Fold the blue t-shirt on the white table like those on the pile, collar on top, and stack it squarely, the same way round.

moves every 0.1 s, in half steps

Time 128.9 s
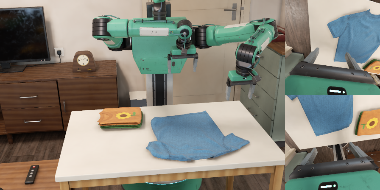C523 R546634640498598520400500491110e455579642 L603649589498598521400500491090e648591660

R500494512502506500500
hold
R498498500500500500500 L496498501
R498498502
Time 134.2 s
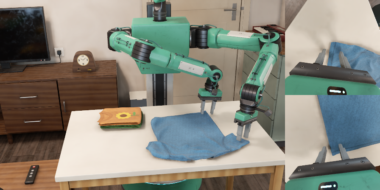C523 R580697648488599498402488485042e499608643 L609697583490599493424488436046e657609664

L498502500
R498502502 L498502500
R498502502 L498502502
R498502502 L498502502
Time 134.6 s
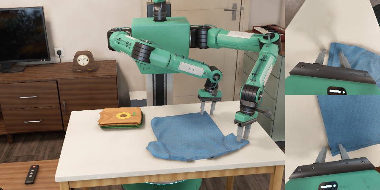C523 R579698648488599498402488485042e499609643 L609698583490599493424488436046e656610663

R498502500
R498500500 L498498502500500498500
hold
hold
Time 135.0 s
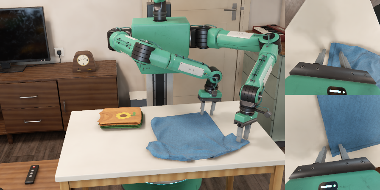C523 R579698648488599498402488485042e499609643 L609698583491599493424489436046e656610663

R498498502
R498500502 L498500500
R498502502 L498502500
R498504502 L498504500
R498504500
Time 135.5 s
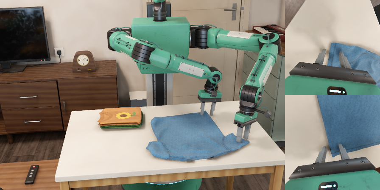C523 R579699648488599498402488485041e500610643 L609698583492599493424489436046e656610663

L498502502
hold
hold
L498504500
hold
L498502500
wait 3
R496502501500500502495 L496502501498500502495
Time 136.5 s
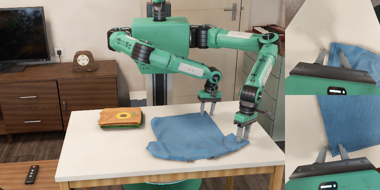C523 R579699648489599498402488484041e499610642 L609698583492599493424489435046e656610663

R494502499 L494502499
R492502499500500502494 L491502497500500500490
R490502500 L491502495500500500500
R490500500498500500494 L491500495498500502494
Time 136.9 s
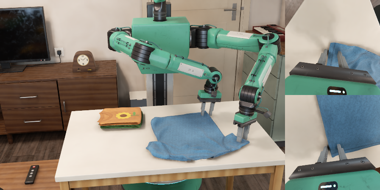C523 R579699648488599499402488484032e499610642 L608698582492599493424489435035e655610662

R488500500 L491500497
R490500500500500500495 L491500497498500500492
R492500499 L491500497
R492502499500500500494 L491500497500500500494
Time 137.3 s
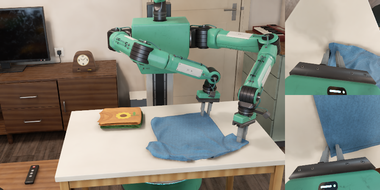C523 R577699648488599498402488484022e497609642 L607698581492599492425489435022e655610662

R492502499 L493500497
R490500500500500502495 L493500497500502500494
R490500500 L491500495
R490500502500500500494 L491500495500500500495
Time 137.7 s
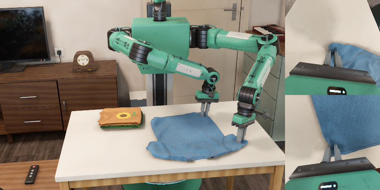C523 R576699648488599498402488484011e496609641 L606699580492599493424489436011e653611660

R490502502498500500494 L491500497500500500495
R492502501 L494500499
R494500501500500500500
R496502501 L500502500
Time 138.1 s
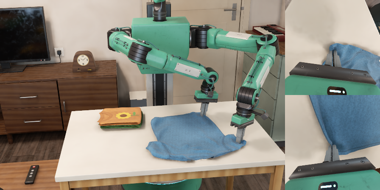C523 R575699648488599498402488484003e495609641 L604699579491599493424489436004e652611660

hold
hold
hold
R498494502501500494500 L494486501502502498500
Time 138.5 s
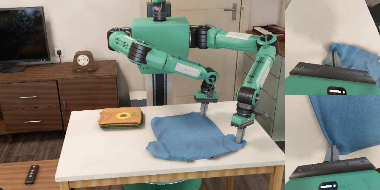C523 R575699648488599498402488484003e495609641 L605698579491599493424489436004e652611660

R500484502502500489500 L488470500503504495500
R500478502502500486500 L484460501505506493500
R498478502502500486500 L484458501505508491500
R496480503502500486500 L482462501505512491500
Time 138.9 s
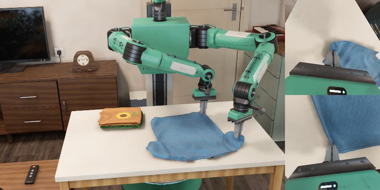C523 R575696648497600500401497484002e489608639 L602692579496600496421494439004e650608658

R494482503502500488500 L478468500505514491500
R492484501502500488500 L471472499505516491500
R490486500502502488500 L469472497505518491500
R490486500502502488500 L467474497505518493500
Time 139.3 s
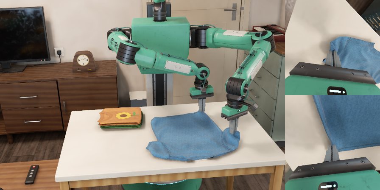C523 R573692647508600501401508485002e482607637 L596685578502600501413502450004e644605654

R490486502502500488500 L469476499505518493500e462486476
R490488502502500488500 L469480499505518491500
R486490500502500488500 L467484497503520491500
R486492500502500488500 L465490500503520491500
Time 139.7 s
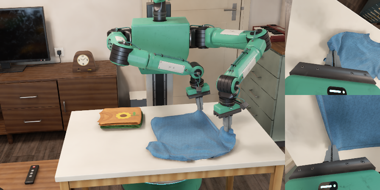C523 R571690647517598503403517485002e474608636 L589681577508600503407509463004e637601650

R486492500502500488500e463506496 L465492500501520492500
R486492498502500488500e465502498 L465492498501520494500
R484492499502500488500e463504498 L467490497501520494500
R484494501502500488500e463514498 L465492498503518493500
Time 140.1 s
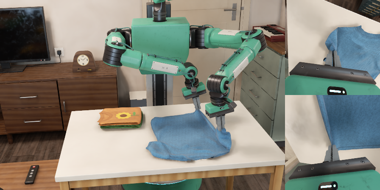C523 R568688647526596505405526485002e466608635 L582680576514599503404514478004e631601646

R484494499500500488500 L465492498503518491500
R484496501502500488500 L463498498501520492500
R484500501502500488500 L463502498499520492500
R484502499502500488500 L465504498499520492500
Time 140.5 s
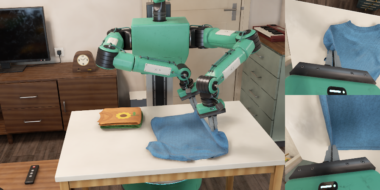C523 R565688646535594506407535486002e458611635 L574680575520598501402520492004e623600643

R482504499502500488500 L465504498501520492500
R482502499502500486500 L463504498501518492500e455502485
R482502499502500486500 L461504498499518492500e455498487
R482504501502500488500 L463504498499520492500
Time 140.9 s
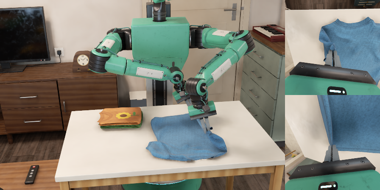C523 R562689646543590507411544486002e448615636 L567681574525597498403525504004e615600640

R484504501500500488500 L465510498499520494500
R486508500500500488500 L467516497499520494500
R486510498502500489500 L469520497499520494500
R486510498502500489500 L469520499497520492500
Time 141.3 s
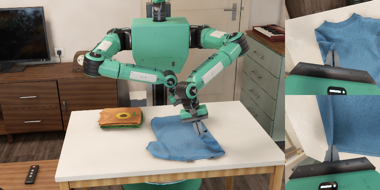C523 R558691645551585509416552487002e441620637 L559686572530595493407531520004e608602638

R486508500502500488500 L469522499497520492500
R486510500500500490500 L469524499499518494500
R488512500500500490500 L473526498499514494500
R488514500502500489500 L478528500497514494500
